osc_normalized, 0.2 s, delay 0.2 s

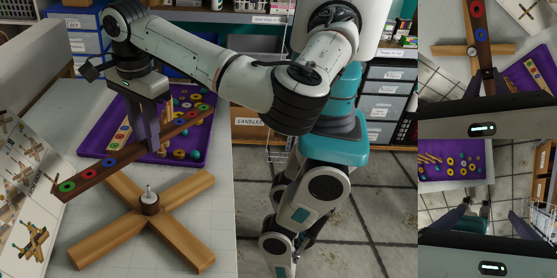R 278 -128 347, 0 0 -100, 0 -100 0, 128. L 387 471 153, -3 -8 -100, 93 -36 0, 34. Base. Camera 102 991 568, 22 -79 -57, -96 -29 3

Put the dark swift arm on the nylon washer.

[0.000, 0.000, 0.000, 0.000, 0.000, 0.000, -1.00, -0.124, 0.138, -0.094, 0.011, 0.006, -0.056, 0.99, 0.000, 0.000, 0.000]
